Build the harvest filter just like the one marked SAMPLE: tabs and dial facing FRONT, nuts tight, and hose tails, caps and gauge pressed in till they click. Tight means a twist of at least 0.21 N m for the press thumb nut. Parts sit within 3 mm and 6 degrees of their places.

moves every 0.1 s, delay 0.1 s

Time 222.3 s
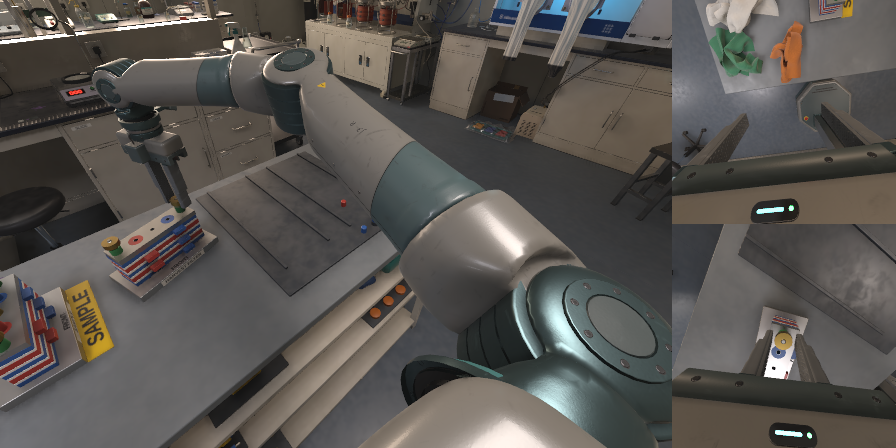C543 R405611388500600500598500479039e487539364 L373551224501600500573499568128e359521149 E457542

R501499500500429501500
R501499499500429500500e497503498
R502499500500433500500
R502499500500451500500
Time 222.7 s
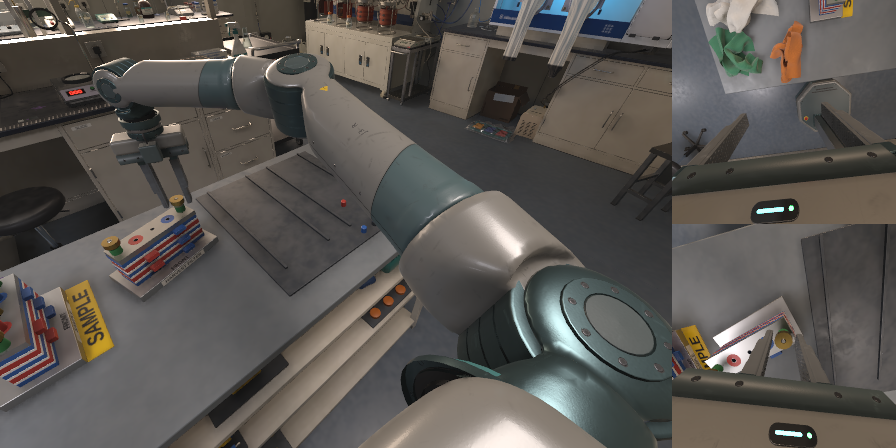C543 R405610388500600500584500554039e487540364 L373551224501600500573499568128e359520149 E457542

hold
R502499500500489500500
R502499500500497500476
hold
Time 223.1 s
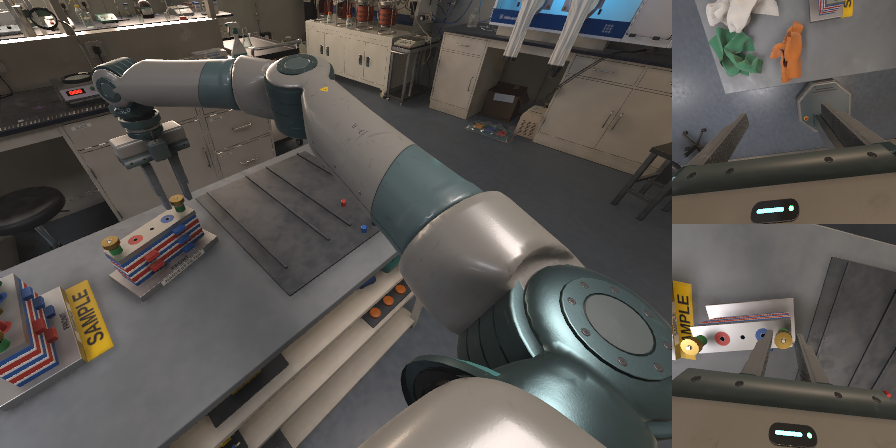C543 R405610388500600500569500573029e487540364 L373550224501600500573499568128e359520149 E457542

R502499500
hold
R502499500500504500500
R502499500500522500500
R502499500500543500500e497497497
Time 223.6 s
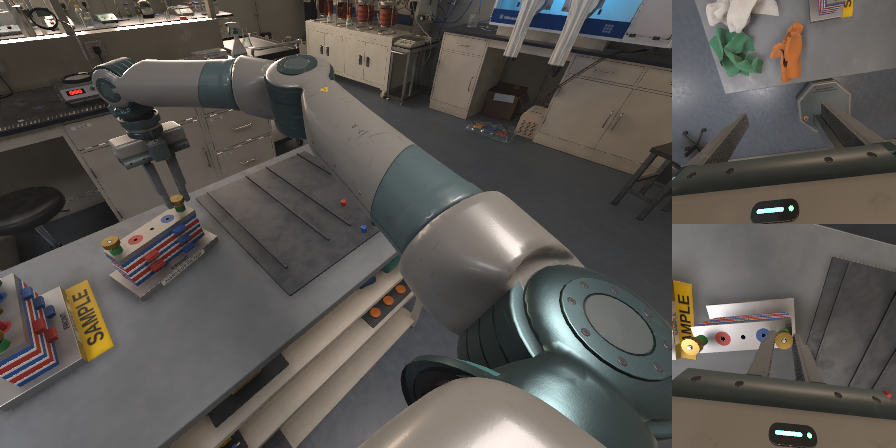C543 R405610388500600500572500569029e487540364 L373550224501600500573499568128e359520149 E457542

R502499500500560500500
R502499500500568500500
R502499500500570500500
R502499500500571500500e496497497
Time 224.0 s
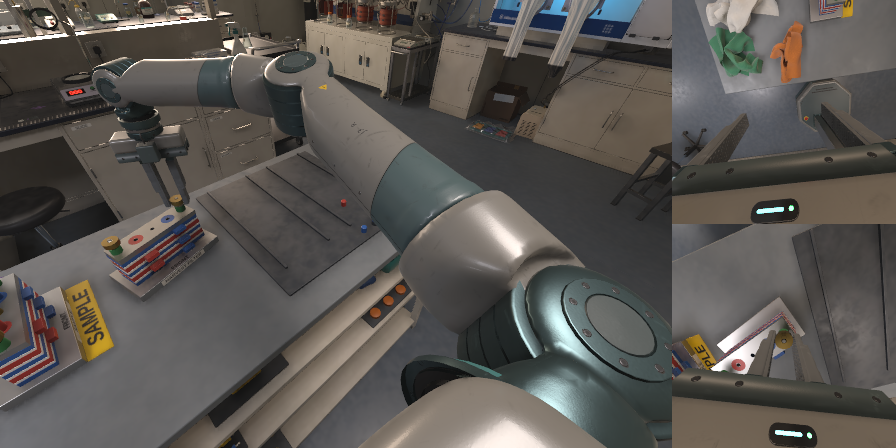C543 R405610388500600500600500507029e487539364 L373551224501600500573499568128e359520149 E457542

R502499500500571500500
R502499500500571500500
R503499500500571500500e496496497
R503499500500571500500
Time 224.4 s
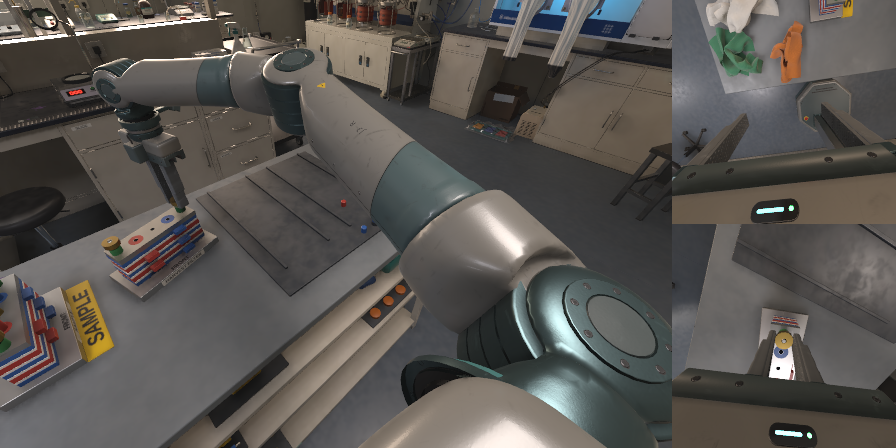C543 R405611388500600500575500434029e487538364 L373551224501600500573499568128e359521149 E457542

R503499500500571500500
R503499500500571500500e495496497
R503499500500570500500
R503499500500570500500
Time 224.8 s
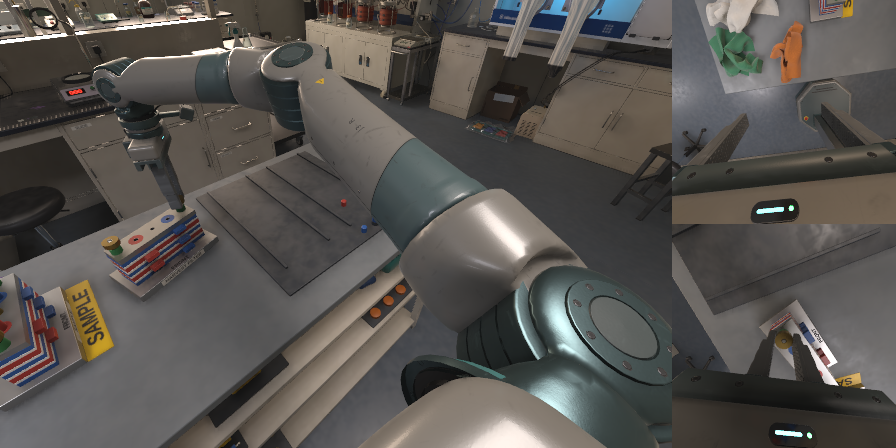C543 R405611388500600500507500400029e487536363 L373551224501600500573499568128e359520149 E457542

R503499500500571500500e494495496
R503499500500571500500
R503499500500571500500
R503499500500571500500e494495496
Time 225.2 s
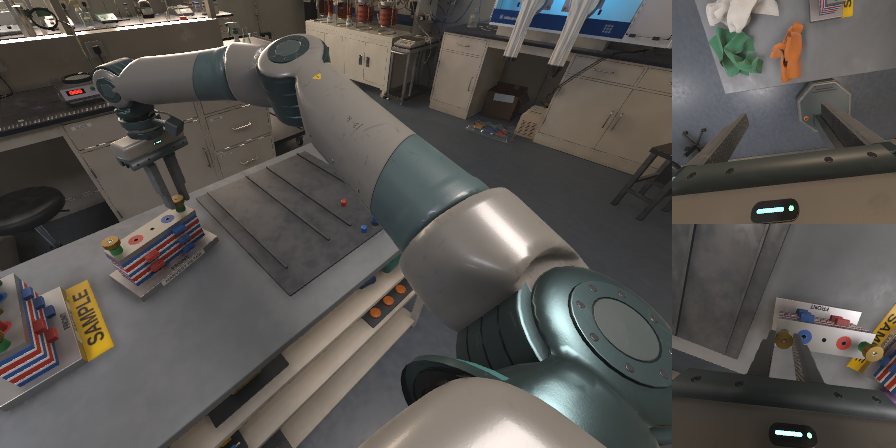C543 R405610388500600500435500424029e487534363 L373551224501600500573499568128e359520149 E457542

R503499500500571500500
R503499500500571500500
R503499500500571500500e494494495
R502499500500571500500
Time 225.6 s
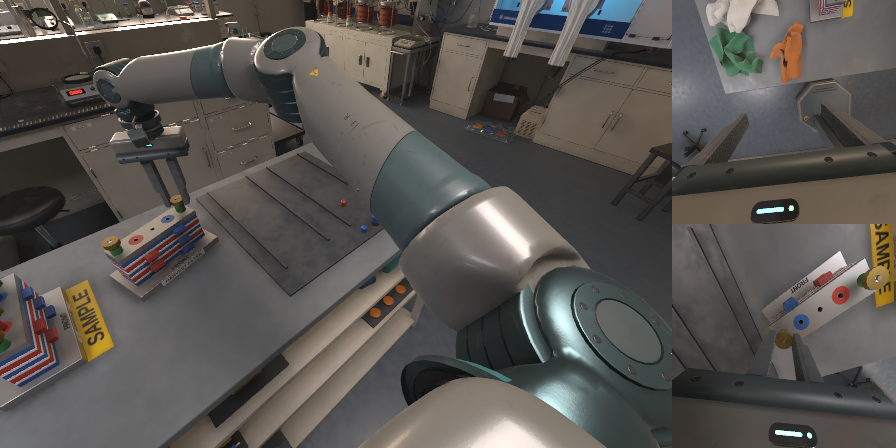C543 R405611388500600500400500493029e486532362 L373551224501600500573499568128e359520149 E457542

R502499500500571500500
R502499500500571500500e494496495
R502499500500570500500
R502499500500570500500e493494494
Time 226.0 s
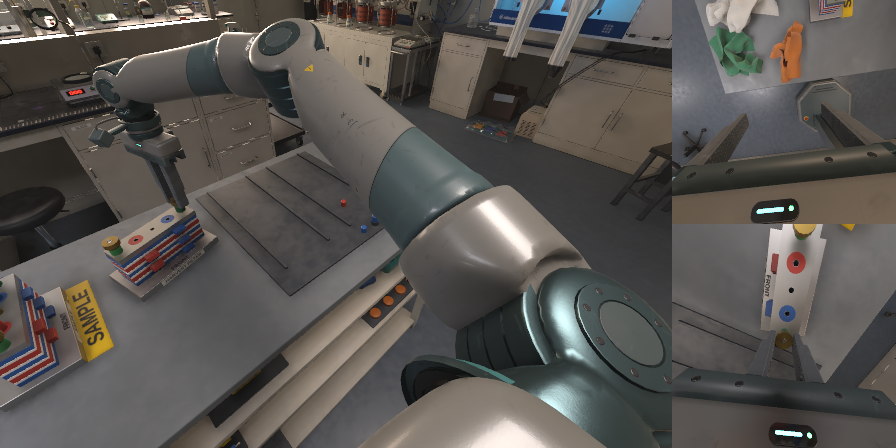C543 R405611388500600500424500566029e485530361 L373551224501600500573499568128e359521149 E457542

R502499500500571500500
R502499500500567500500e493493493
R502499500500549500500
R502499500500528500500
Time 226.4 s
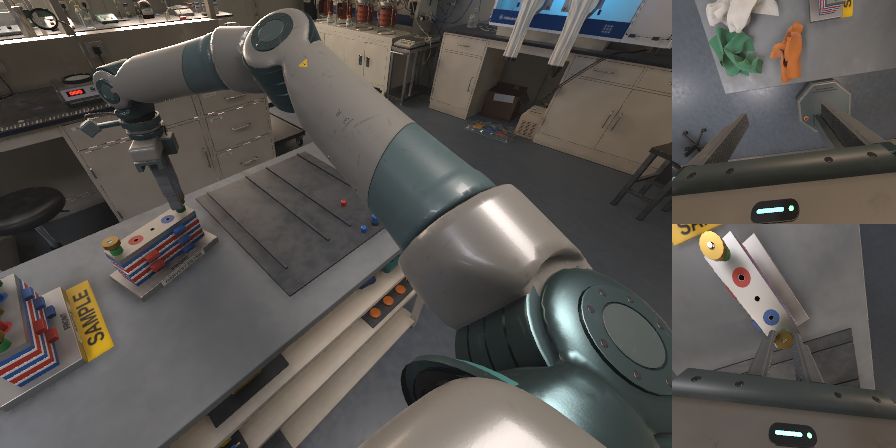C543 R405611388500600500487500599029e484527359 L373551224501600500573499568128e359521149 E457542

hold
hold
hold
hold
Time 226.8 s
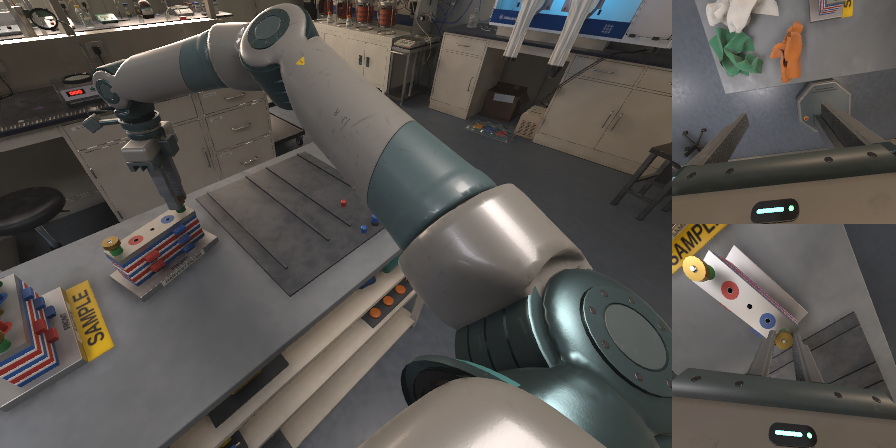C543 R405611388500600500497500600029e484526359 L373551224501600500573499568128e359521149 E457542

R502499500500500500510
hold
hold
hold
R502499499500488500500
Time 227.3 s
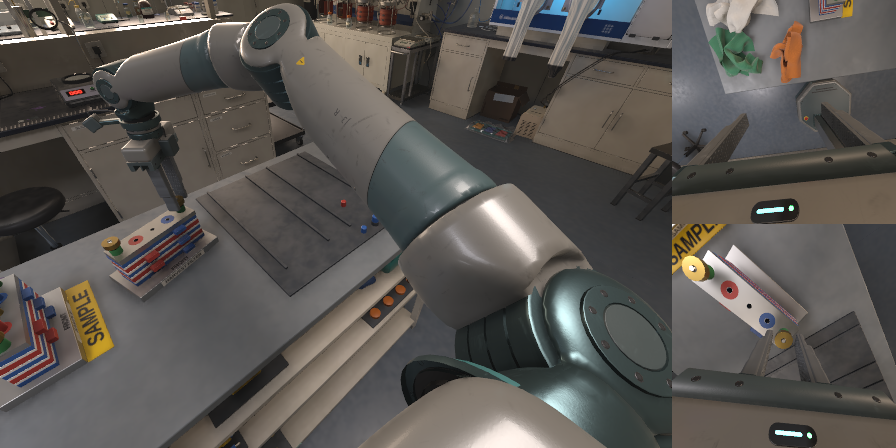C543 R405611388500600500497500600039e484526359 L373551224501600500573499568128e359521149 E457542

R502499499500467500500
R502499500500447500500e500510502
R502499500500435500500
R502499500500431500500
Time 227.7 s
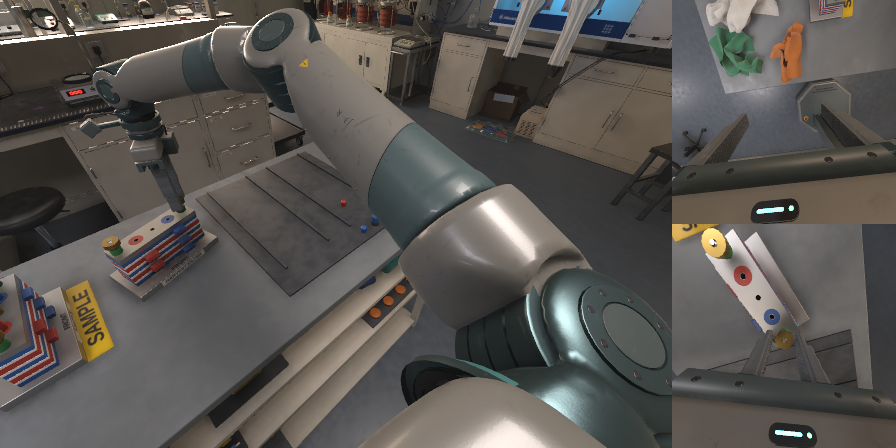C543 R405611388500600500453500588039e485528360 L373551224501600500573499568128e359521149 E457542

R501499499500430500500e499510502
R501500499500430500500
R502499500500429500500
R502499499500429500500e498512503
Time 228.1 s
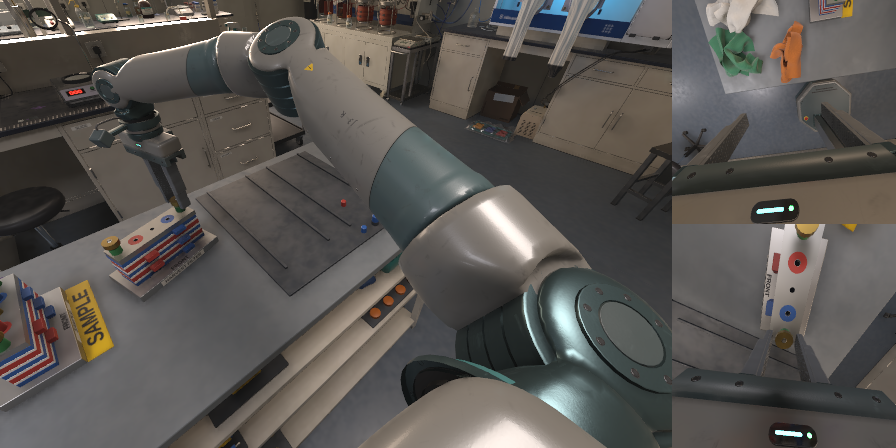C543 R405611388500600500405500530039e486531361 L373551224501600500573499568128e359521149 E457542

R502499500500429500500
R502500500500429500500e497509501
R502500500500429500500
R501499500500429500500
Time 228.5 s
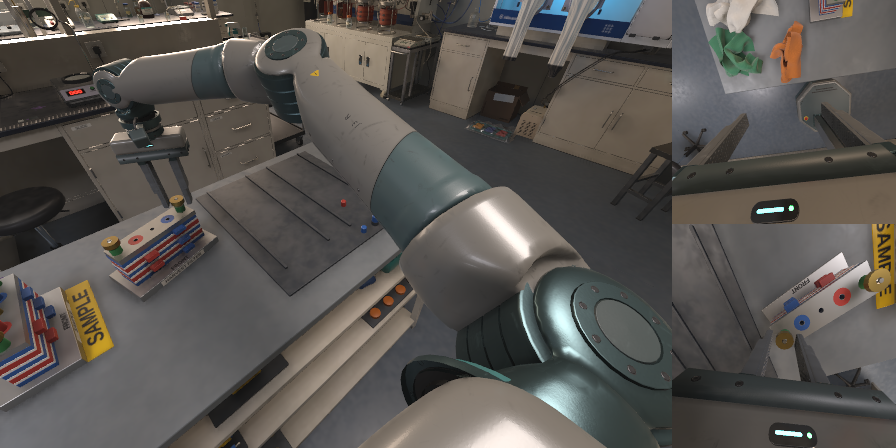C543 R405611388500600500411500454039e487533362 L373551224501600500573499568128e359521149 E457542

R501499499500430500500e496509500
R502499499500430500500
R502499500500430500500
R502499500500429500500e497506499
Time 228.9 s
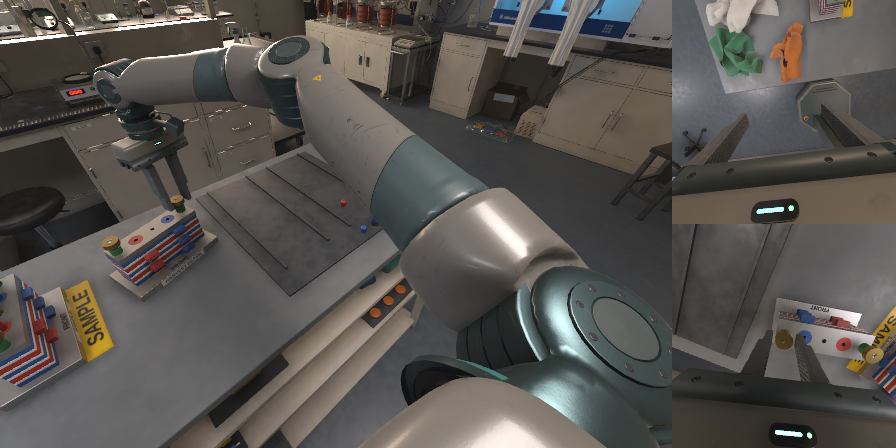C543 R405611388500600500470500405039e487536363 L373551224501600500573499568128e359521149 E457542

R502499500501429500500
R502499500501429500500
R502499499500429500500
R502499500500429500500e497508500
